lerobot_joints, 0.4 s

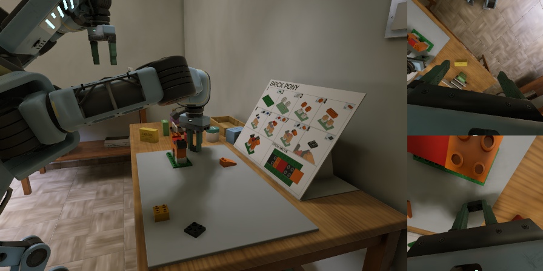R joints -34 145 62 78 109 -77 35, 626 -259 26, -1 0 -100, -4 100 0, 31. L joints 164 14 -85 75 -57 111 -111, 478 52 334, 0 0 -100, 0 100 0, 110. Torso joints 239. Base. Camera -32 -850 347, 73 61 -30, 64 -77 0
{"right_j1.pos": -34.3, "right_j2.pos": 145.3, "right_j3.pos": 61.8, "right_j4.pos": 78.1, "right_j5.pos": 109.4, "right_j6.pos": -77.1, "right_j7.pos": 35.2, "right_grip.pos": 28, "left_j1.pos": 164.0, "left_j2.pos": 14.3, "left_j3.pos": -84.6, "left_j4.pos": 75.5, "left_j5.pos": -57.0, "left_j6.pos": 111.2, "left_j7.pos": -110.7, "left_grip.pos": 100, "t1.pos": 238.9, "forward.pos": 0.0, "left.pos": 0.0, "turn_left.pos": 0.0}

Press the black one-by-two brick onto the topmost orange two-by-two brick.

{"right_j1.pos": -31.4, "right_j2.pos": 145.3, "right_j3.pos": 62.8, "right_j4.pos": 77.5, "right_j5.pos": 110.9, "right_j6.pos": -80.6, "right_j7.pos": 31.5, "right_grip.pos": 18, "left_j1.pos": 164.0, "left_j2.pos": 14.3, "left_j3.pos": -84.6, "left_j4.pos": 75.5, "left_j5.pos": -57.0, "left_j6.pos": 111.2, "left_j7.pos": -110.7, "left_grip.pos": 100, "t1.pos": 239.0, "forward.pos": 0.0, "left.pos": 0.0, "turn_left.pos": 0.0}
